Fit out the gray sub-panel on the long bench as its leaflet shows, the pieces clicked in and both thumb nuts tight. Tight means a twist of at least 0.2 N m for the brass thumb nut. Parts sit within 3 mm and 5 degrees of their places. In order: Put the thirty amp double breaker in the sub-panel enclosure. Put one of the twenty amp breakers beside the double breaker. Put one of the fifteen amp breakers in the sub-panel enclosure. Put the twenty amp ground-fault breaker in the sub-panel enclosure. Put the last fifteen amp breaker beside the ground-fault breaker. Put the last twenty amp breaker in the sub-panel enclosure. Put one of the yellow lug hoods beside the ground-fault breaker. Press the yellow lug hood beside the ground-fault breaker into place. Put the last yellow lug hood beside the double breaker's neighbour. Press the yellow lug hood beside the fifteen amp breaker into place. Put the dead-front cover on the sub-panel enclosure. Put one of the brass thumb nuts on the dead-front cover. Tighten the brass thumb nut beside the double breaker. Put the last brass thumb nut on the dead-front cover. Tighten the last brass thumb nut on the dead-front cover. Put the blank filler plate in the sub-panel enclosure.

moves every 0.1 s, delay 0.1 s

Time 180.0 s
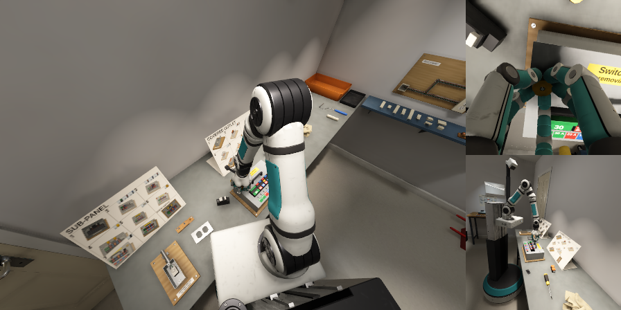C551 R509702356500600501600500502018t500483647i514505644m509512646r486514647l491483643e521546318

Ri478513483r514470478l529509480
R501499496500506500500i482500488m480483482r516471477l517521485
R501499496500525501500i476497484m482483484r517471477l517523485
R501499496500541501500i477498484m483482483l517524485
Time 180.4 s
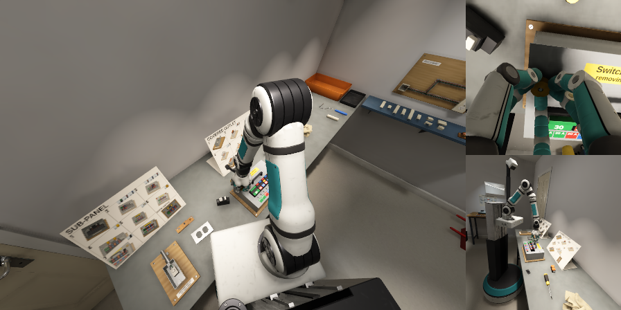C551 R509702356500600501599500488019t500484646i513504644m508514646r487516647l489484644e521546318

R501499496500531500500i476500484l518524485
R500500495499513500500i477502483m483481483r513467476l519525484
Ri477504483r512465475l518527483
Rm483482483r511464475l517528483
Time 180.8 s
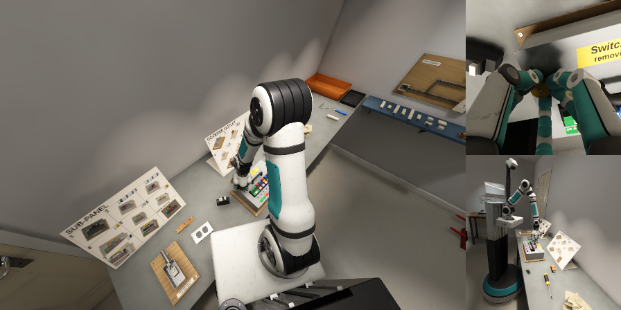C551 R509702357500600500592500461018t500485646i512502644m508513646r490518648l489486644e521546318

R500500494500504500500t501518488m484481483r510464475l516529483
R500500494500522500500r510463475l515530484
R500500494500540500500i478505483m484480483l515531483
R500500494500532501500t501517489i478507483r507461474
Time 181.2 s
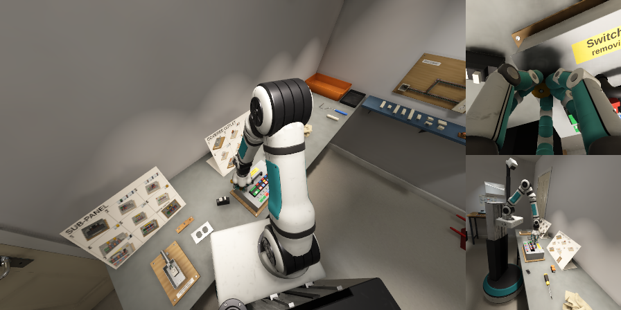C551 R509702357501600501576500435018t500487645i512500644m511511646r494521647l485489646e521546318

R500500494499514501500t501516490i479509483m482483484l519527482
R500500494499503500500t501514491i479510483m480485484l521524482
Rt501514492i480511483
R499500493t501513492i480512483
